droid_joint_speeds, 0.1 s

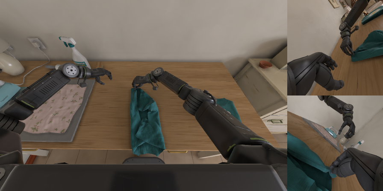R joints 59 7 -70 38 122 -53 -87, 594 60 840, 3 40 -92, 7 92 40, 0, tips 11 35 104, 18 40 105, 3 42 107, -11 38 102, -23 40 92. L joints 46 56 -50 92 94 -47 -35, 569 227 937, 15 -20 -97, -60 76 -25, 40, tips 12 -13 104, 18 -66 106, 3 -66 106, -10 -66 102, -23 -67 91. Torso joints 743. Base. Head 0 54. Camera 127 1 1403, 58 0 -82, 0 -100 0

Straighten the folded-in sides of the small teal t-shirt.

[-0.11, -0.06, 0.27, -0.31, 0.20, -0.22, -0.46, 1.00, 0.000, 0.000, 0.000, 0.000, 0.000, 0.000, 0.000, 0.000, 0.000, 0.000, 0.000, 0.000, 0.000, 0.000, 0.000, 0.00, 0.00, 0.00, 0.00, 0.00, 0.00, 0.00, 0.51, 0.000, 0.000, 0.000, 0.000, 0.000, 0.000, 0.000, 0.000, 0.000, 0.000, 0.000, 0.000, 0.000, 0.000, 0.000, 0.000, 0.000, 0.000, 0.00, 0.00, 0.00]
